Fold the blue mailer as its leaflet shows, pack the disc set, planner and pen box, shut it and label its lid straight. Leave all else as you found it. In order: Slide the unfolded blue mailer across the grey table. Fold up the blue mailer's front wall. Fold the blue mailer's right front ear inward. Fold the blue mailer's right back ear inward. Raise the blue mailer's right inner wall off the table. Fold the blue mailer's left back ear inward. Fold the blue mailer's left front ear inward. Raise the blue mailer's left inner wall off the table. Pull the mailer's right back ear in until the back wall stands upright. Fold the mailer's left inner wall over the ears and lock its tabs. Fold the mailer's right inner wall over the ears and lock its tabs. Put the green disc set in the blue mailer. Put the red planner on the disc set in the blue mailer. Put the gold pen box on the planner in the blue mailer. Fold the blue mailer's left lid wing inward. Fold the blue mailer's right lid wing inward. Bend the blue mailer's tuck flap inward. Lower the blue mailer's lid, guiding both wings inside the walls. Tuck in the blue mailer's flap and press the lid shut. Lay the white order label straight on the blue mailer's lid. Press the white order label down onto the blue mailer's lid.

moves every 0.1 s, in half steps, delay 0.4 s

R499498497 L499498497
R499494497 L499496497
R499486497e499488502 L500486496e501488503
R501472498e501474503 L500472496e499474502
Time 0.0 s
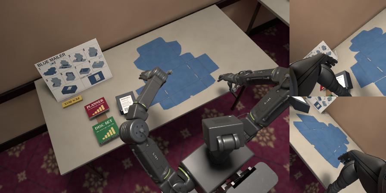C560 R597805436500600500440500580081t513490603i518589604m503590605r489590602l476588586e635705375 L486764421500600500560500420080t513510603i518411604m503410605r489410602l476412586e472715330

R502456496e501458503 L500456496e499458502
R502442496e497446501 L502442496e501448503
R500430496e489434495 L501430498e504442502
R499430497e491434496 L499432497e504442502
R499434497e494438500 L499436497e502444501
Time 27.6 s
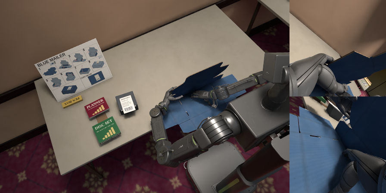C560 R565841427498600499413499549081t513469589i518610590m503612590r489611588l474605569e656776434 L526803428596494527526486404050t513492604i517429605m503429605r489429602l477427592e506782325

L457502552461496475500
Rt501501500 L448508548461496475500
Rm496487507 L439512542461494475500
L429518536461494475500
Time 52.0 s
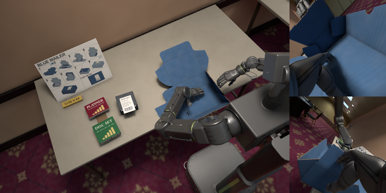C560 R595811438479597491408477468062t513502604i518575606m503577605r489577602l477578591e693765426 L554841433502600502413503450080t513531589i518390589m503391592r489389587l474395571e505776358

R522438524505500489500t500492500i500515498m500508500r500507500l500506497
R530428532503500493500t500487499i500520496m500513500r501510500l500508496 Lt499496504
R518424535i499517495l500508496
R501428535i499511496r500505500
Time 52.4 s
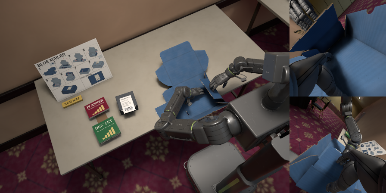C560 R588811436496600498406495466061t513502604i518574606m503577605r489577602l477578590e683769431 L554841433502600502413502450080t513531589i518390589m504390591r489389587l474395571e505776358

R490440530r500504500
R486456523i501497501 Lm501509505
Ri501494503r500501500
R496488505 Lm501508506
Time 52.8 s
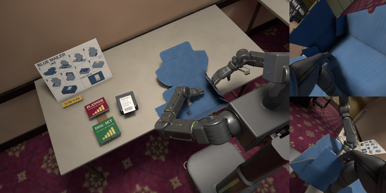C560 R591800441499600500406499467081t513490603i517594602m503589605r490587602l477587586e684764434 L554841433501600502413502450080t513531589i518390589m504390591r489389587l474395571e505776358

hold
Lt499496503
hold
hold
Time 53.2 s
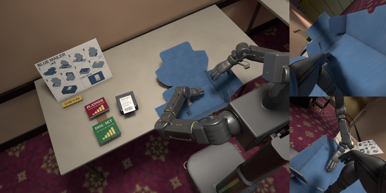C560 R590793444500600500406500467081t513489603i518590604m503590605r490591602l477588585e682761437 L554841433501600502413502450080t513531589i518390589m503390591r489389587l474395571e505776358

hold
R500500500
hold
Lm502507505
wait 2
L500510496t500496503
L500502496t500495504i500502502m501507505r500503503l501503503
L500482496t500491507i500508507m500510507r500509507l502507508
L500458496t500489509i500511509m500513509r500512509l502511510
R501500498 L500424496t500490508i500512508m500514509r500512509l501511509
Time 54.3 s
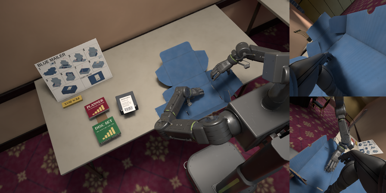C560 R590793444500600500406500467081t513489603i518590604m503590605r490590602l477588585e681761438 L554841433501600502413502450080t513531589i518390589m503390591r489389587l474395571e505776358

Rt500498498i500503498m500503498r500503498l500503498 L500398496t500494504i500513508m500512508r500512508l500510508
R493510495t499492496i500510495m500509495r500508495l500506496 L494384493t500496502i500512506m500512505r500512505l500510506
R482522492t501487492i500514491m500510493r500514491l500510492 L482386491500498500500t500496502i500511505m500512503r500514503l500509505
R461546490t498484490i500513490m500515489r500514491l497514486 L455412479500494500500t500494503i500510502m500512501r500512501
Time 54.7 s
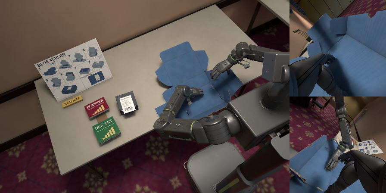C560 R590793445500600499406500467081t513489603i518590604m503590605r490590602l477588585e682761438 L554837433501600501413501451080t513523596i518399597m503399599r489399595l476405580e504775358

R443568487t499488491i500511490m500511492 L423446466501490498500t500493504i500508502m500506501r500506500
R431586483t500494494m500509493r500508494l498506493 L402472455501488498500t500493503i500506500m500506500r500505500
R429598479t501497496r500505496 L391488451501488498500t500489503i500505500m500505500r500504500l500503502
R437608479l499502497 L387496449501488498500t500489502
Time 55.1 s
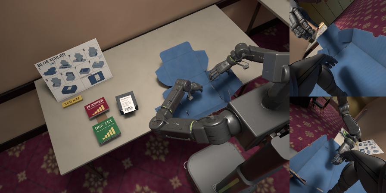C560 R588795444500600499406500466081t513479598i518601598m503599599r490601595l477596579e681762438 L552820432500600501413500450080t513516600i518414605m504414605r489415602l476417588e498770357

R448616479502498501500 L387500449501486498500
R460622481 L387500449501486498500t500495500
R470624483 L387500449501486498500t500498500i500501500
R481620488 L388498452501488498500t500488501i500508501m500504500
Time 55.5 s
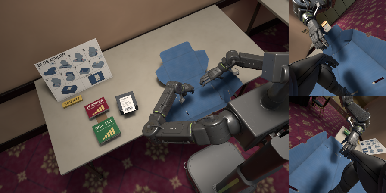C560 R578808442500600499406500466081t512469590i518610589m503610591r490611588l475603572e672769436 L537815426501600501417501445071t513506604i518422605m504422605r489422602l476420590e491764347

R490612492 L395500455501488498500t500499500i500501500m499500500
R498588495 L416500463500490500500t500493500i500503500m500502500
R501564498 L438498472500492500500t500504499i500496500m500498500
R503538499 L466500484i500497500e493480486
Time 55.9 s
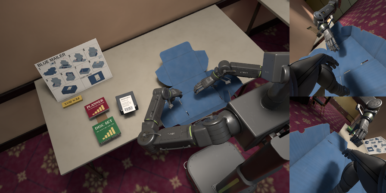C560 R571827439500600499406500466081t512469589i518610589m503610591r490611588l474603572e664777432 L519815418502600502421503439063t513499605i518424605m504423605r489423602l476422590e486758335

R503522499 L484498491e495488496
R503516499
Rm500499502
Ri500500501m500499503
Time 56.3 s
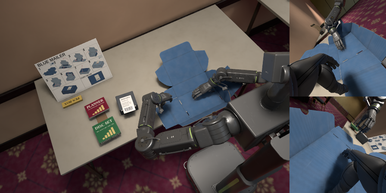C560 R570841439500600499406500466081t512469589i518610589m503611590r490611588l474603572e660781428 L506815413503600503424504435057t513495605i518425606m503424605r489423602l476422590e484754327

Rm500498504
hold
Rt500501501m500496504
Rm499495504 L499500502
L494506510
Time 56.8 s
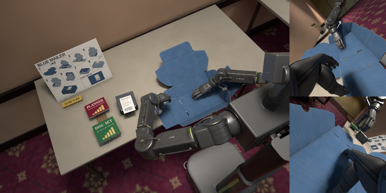C560 R570841439499600500406499466081t513468588i518610589m504613588r490611588l474604572e660782428 L505815412503600503425504434061t513498605i518423606m503423605r489423602l476422590e483752327

Rm499494505 L486514524499498502500
L471530549499496502500
Ri499499500m499493505 L458544571499494502500
Rm499493505 L446554588499494502500
L441560597497494503500
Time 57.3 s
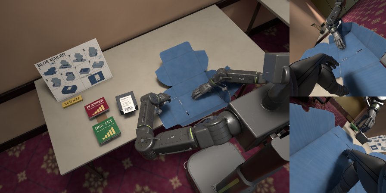C560 R570841439499600500406499465081t513468588i518610590m504613589r490611588l474604571e660782428 L504816413502600502425503434061t513498605i518423606m503423605r489423602l476422590e484753328

Rt500501502m499492506 L438562602497492503500
L445562601498492504500
L475558591498494504500
Rm499491506 L511550574
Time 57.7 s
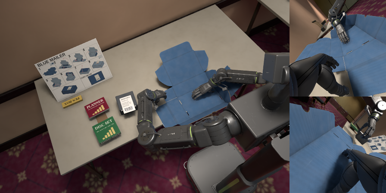C560 R570841439498600500406498465081t513468588i518610590m504613589r490611588l474604571e660782427 L497822423502600502427503432061t513498605i518423606m503423605r489423602l476422590e486758337

Rt499502502 L539536542
Rm499490506 L551518508
L546494473502506501500
Rm499489506 L534474449505512498500e464492429
